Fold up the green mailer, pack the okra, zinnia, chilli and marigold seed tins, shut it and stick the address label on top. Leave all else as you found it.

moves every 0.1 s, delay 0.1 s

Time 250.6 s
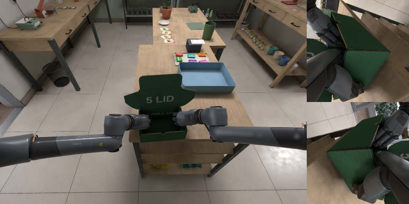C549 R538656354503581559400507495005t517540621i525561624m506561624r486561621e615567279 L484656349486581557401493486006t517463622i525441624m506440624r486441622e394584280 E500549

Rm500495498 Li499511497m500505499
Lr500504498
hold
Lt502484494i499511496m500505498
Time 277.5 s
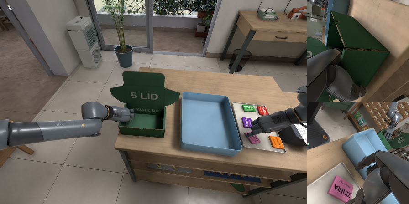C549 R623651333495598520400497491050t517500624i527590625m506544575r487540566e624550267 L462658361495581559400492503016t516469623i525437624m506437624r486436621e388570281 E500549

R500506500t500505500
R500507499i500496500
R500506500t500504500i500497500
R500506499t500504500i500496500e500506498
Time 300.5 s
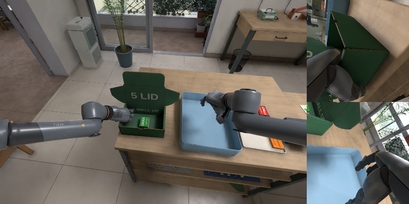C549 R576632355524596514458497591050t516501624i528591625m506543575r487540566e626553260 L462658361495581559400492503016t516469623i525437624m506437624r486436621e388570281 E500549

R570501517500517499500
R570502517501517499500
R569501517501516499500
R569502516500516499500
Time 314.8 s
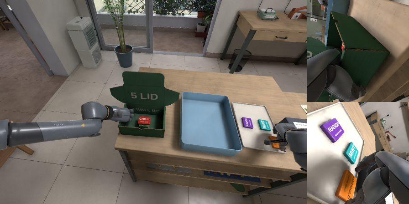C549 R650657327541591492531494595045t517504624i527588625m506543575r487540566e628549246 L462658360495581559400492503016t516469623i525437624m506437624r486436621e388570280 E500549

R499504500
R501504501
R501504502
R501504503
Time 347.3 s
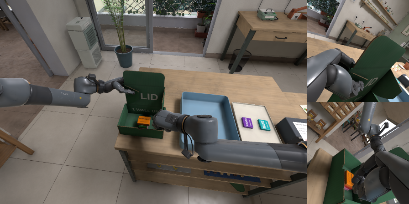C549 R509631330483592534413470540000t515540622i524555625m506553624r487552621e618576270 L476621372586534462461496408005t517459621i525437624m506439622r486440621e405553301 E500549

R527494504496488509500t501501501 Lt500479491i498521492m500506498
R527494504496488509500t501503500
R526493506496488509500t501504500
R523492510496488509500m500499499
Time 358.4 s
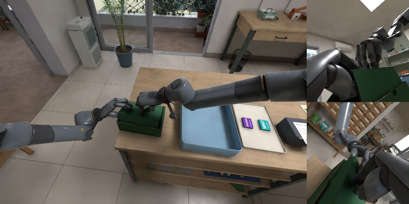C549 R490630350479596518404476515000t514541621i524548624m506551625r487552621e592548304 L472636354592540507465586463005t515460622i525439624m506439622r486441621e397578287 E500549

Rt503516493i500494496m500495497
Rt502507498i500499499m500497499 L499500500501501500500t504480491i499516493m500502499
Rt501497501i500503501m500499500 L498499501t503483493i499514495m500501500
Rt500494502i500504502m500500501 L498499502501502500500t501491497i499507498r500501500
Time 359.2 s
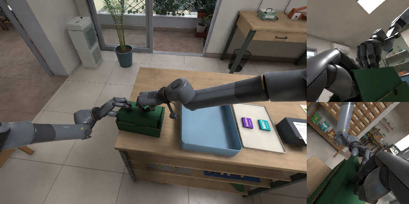C549 R490630350479596518404476515000t514539621i524553626m506551625r487552621e592548304 L470636354592539504464587467009t516464623i525437625m506438623r486439621e399579289 E500549

Rt504527487i499482491m500491495 L473495497t500499499i500499500m500499500r500499500
Rt504523489i499486492m500492495 L461494495t500505499i500495500m500494500r499494500
Rt502513494i499492496m500494497 L459494494t501512500i501494500m500492501r499492500e489491493
R500501499t502504498i500497499m500497498 L467494500493500501500r499494500
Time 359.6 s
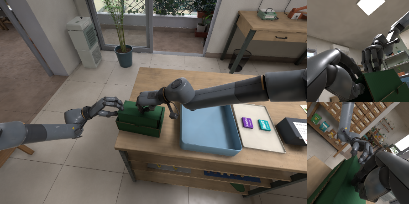C549 R490630350479596518404476515000t513545619i524549623m506552625r487552621e592548304 L456634353592539504464587467018t516468622i525433624m506433623r486434621e395576286 E500549

R501504498t501496500i500502501m500499499 L478494510481500504500t501509501i500496500m500495501r500495500
R501506497t500493502i500503502m500500499 L485495517473499506500t500506501i500496500m500495501r500496500
R500506496m500500501 L489495520471499507500t500504501m500497501
R500506496m500500501 L489496520471498507500t500504501i500497501m500498501r500496500
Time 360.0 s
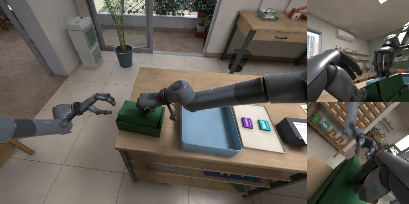C549 R490632349479596518404476515000t514540620i524551625m506552625r487552621e593550304 L448632358589545490459568440033t516478623i526429624m506427624r485429621e393570287 E500549

R500506496500501500500t500504499i500498499m500498500 L489496521471498507500i500498500
R500506496t503517493i499490495m500494496 L490496519470499507500t501503500i500497500m500498500r500497500e509485513
R500506496t505528487i499483491m500491494 L492495516470499507500e510484514
R501508497t504523489i499486493m500492495 L496491510484499509500t500500499i500500501m500501500r500501500
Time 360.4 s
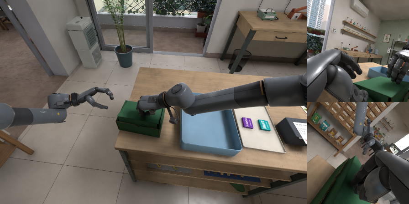C549 R490634348479596518404476516000t514543619i524549624m506551625r487552621e593551303 L444630365585545474455537418038t517480624i526426625m506426625r485426621e396566291 E500549

R500511497t503513494i499492496m500494497 L500489501510501513500t500499500i500501500m500501500r500501500
R500513497t502504498i500497499m500496498 L503486493528504516500t500498500i500501500m500501500r500502500
R500514497t502497501i500502501m500499500 L505484489534505518500t500493499i500503499m500501499
R500512498t501494502i500503502m500500501 L505487490526504514500t500498500i500502500m500502500
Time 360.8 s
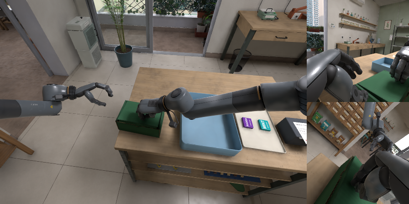C549 R490638346479596518404476516000t513544619i524549624m506552625r487552621e593555303 L444626365574565482446540426037t517480624i526427625m506426625r485427621e392556289 E500549

R500509499 L503493495513503507500t500496500i500503500
R499506500m500499500 Lt500502500i500500501
R499506501t501503499i500498499m500497498 L500501501t500502500
R500505501t503516494i499490495m500494496 Li500499500
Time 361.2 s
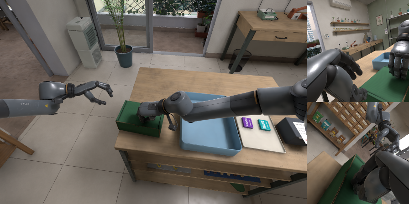C549 R490642346479596518404476516000t514540621i524552625m506552626r487552621e593559303 L445624363566575492439547436032t517477623i526428625m506428625r485427621e387550284 E500549

Rt504526487i499484491m500491494
Rt505525488i499483491m500491495
hold
hold
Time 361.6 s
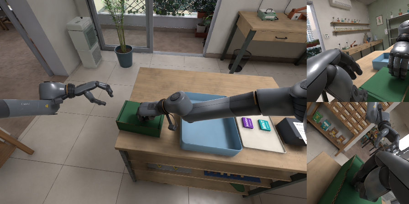C549 R490642346479596518404476516000t514547619i524550624m506552625r487552621e593559303 L445624363566574492440547435034t517478623i526428625m506428625r485427621e388550284 E500549

Rt506521489
R502504500t506521489m500489494
Rt506522489 L501500501
Rt505519491i499486493m500490495
Rt504511495i499490496m500493497
Rt503504498i500495498m500495498
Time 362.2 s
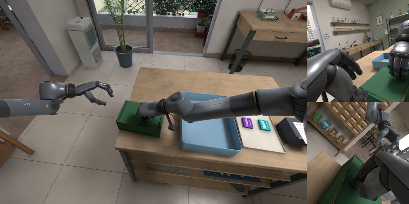C549 R490642346478596518404476516000t514547619i524550624m506553625r487552621e593560303 L445624363566574492440547435034t517478623i526428625m506428625r485427621e388550284 E500549

Rt502496501i500499500m500498499
R503504500t501493502i500501501m500499500
R510504501
R517505501t500496501
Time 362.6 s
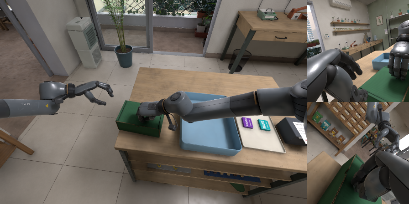C549 R490642346479596518404476516000t515544620i524552625m506553625r487552621e593559303 L445624363566574492440547435034t517478623i526428625m506428625r485427621e388550284 E500549

R522505502t501502499i500494497m500497498
R523505502t502514494i499486494m500493496
R516505502t504525488i498480490m500490494
Rt504524488i498480490
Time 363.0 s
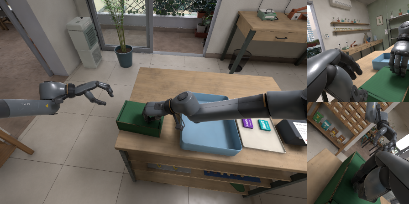C549 R498642347478596518404475516000t516545619i524553625m506551625r487552621e599560299 L445624363566574492440547435034t517478623i526428625m506428625r485427621e388550284 E500549

Rm500491495
Rt505521489m500490495
E498500
Rt505522490i498481491 E482500
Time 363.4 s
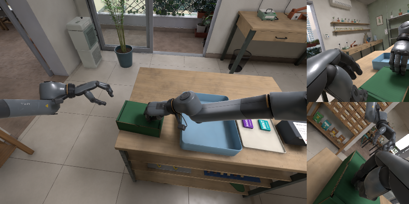C549 R499642347478596518404475516000t515548619i524552625m506552625r487552621e599560299 L446624363566574492440547435034t517478623i526428625m506428625r485427621e388550284 E500549

E455500
Rt505520489 E430500
Ri498481491 E423500
Rt504519488 E439500
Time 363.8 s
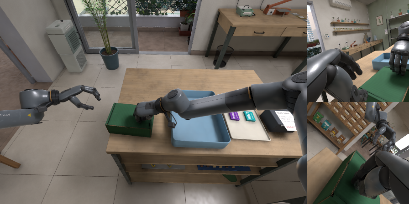C549 R482642345476596514403475502000t515549620i524553625m506552625r487552621e588559313 L427624354567574501450547427034t517478623i526428625m506428625r485427621e381550267 E492549

Rt504519488i499482492m500490495
hold
Rt503518488m500491495
Rt503518488i499483492
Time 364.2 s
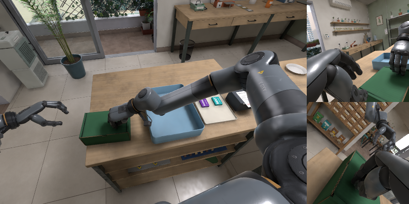C549 R459642339473596509405475482000t515548619i524553625m506552625r487552621e570559329 L403624336565574515466547419034t517478623i526428625m506428625r485427621e376550242 E480549

hold
Rt503517488i499484492m500492496
Ri499485493 Li500501500
R507494503t502513491i499489495m500495497r500501500 Lt500496500i499505500m500505500r500505500
R512477503t500502497i500498499m500500499r500503500
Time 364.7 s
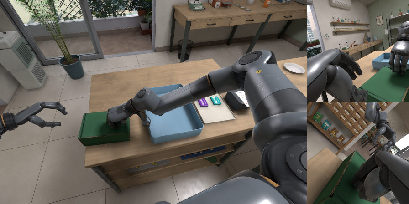C549 R459641339474596509405476481000t515547617i524551624m506552624r487552621e570558329 L403624335565574515466547418032t517478623i526429625m506429625r485428621e377550241 E479549

R515462502t499485502i501512503m500511502r499508500 Lt500496500i499506500m500505500r500505500
R518460500t498477503i502521504m500518503r499510500 Lt500496500i499506500m500505500r500505500
R530470501501505502500t497474503i502522503r499513500 L501503498498497503500i499506500m500505500r500505500
R548484503503513504500t500481502i502518501m500514500 L502508498494492507500t500497500i499506500m500505500r500505500
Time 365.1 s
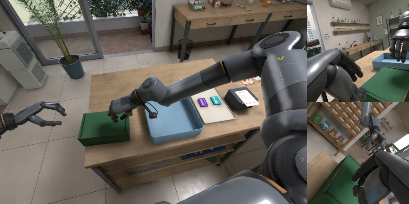C549 R466627339474596510405476482017t514532619i525565627m506564627r486560621e575547327 L403624335565575515466546418022t517474623i525436625m506435625r486434621e376550241 E479549

R553496504503516505500t501490502i501509500m500507499r499510500 L503508499492491509500t500497500i499506500m500505500r500505500
R546500503503514505500t502497502i500503499 L504505499494492508500t500496500i499506500m500505500r500505500
R536502503502511504500t502500502i500499499m500501499 L502505500495494506500t500496500i499506500m500505500r500505500
R532502503502510504500t502502501i500497498 L500506500495494505500t500496500i499507499m500505500r500505500
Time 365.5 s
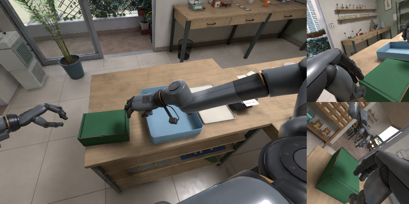C549 R485625341470593520405469501041t514518622i526577627m506574626r485571621e596549314 L403627335554583515472534410011t517470623i524443625m506441625r486440621e375547237 E479549

R530502503502509503500i500497498m500499499 L500506500495495505500t500496500m500505500r500505500
R530502502502508503500i500497499 L501505499496495505500t500496500m500505500r500505500
R529501503502508503500 L502504499496495505500t500496500i500501500m500504500r500505500
R529502502502509503500t500501501i500499500 L502504499496495505500t500496500
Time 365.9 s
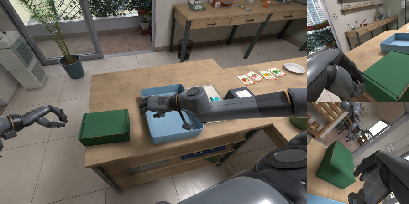C549 R500625342469591527408464513037t516520622i526573626m506573625r485572621e612557295 L403630335546588512478525406000t517465623i524449624m506447625r487447621e375544236 E479549

R528501502502509503500 L501504500496495505500t500495500
R530502502502509503500t501502501i500499499m500499500 L501505500496495505500t500495500
R532501503502510504500 L501505500496495505500t500495500
R535502503502511504500t501501500 L502505499496495505500t500495498i500503499m500502499
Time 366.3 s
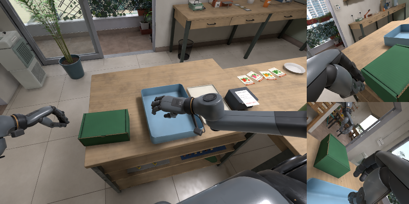C549 R512625343468588534412459524034t517521624i526572625m506572625r485572621e620564278 L404633334539592510483518403000t517460624i524448625m506449625r487449621e376542235 E479549

R537502503503511503500 L502505499495494506500t502485494i499510496m500505497
R545502504503513504500 L503509500493492508500
R557502505504517506500 L504512501492490509500t501495498i500504498m500501499
R564503505504519506500 L507519500494492507500t501499499i500502499m500500501
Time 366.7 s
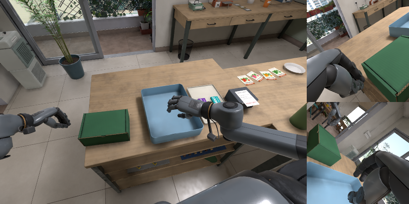C549 R528626345469585542419453536034t517522623i526572625m506572625r485572621e622569262 L404636334529595506492508401000t516458623i524449625m506450624r487449621e376540237 E479549

R562503504504519506500 L510525500497497504500
R558503504504518506500 L511531501m500501500
R554502504504517506500 L511531502500500500500
R554502504504517506500e474523462 L512525502t500498500
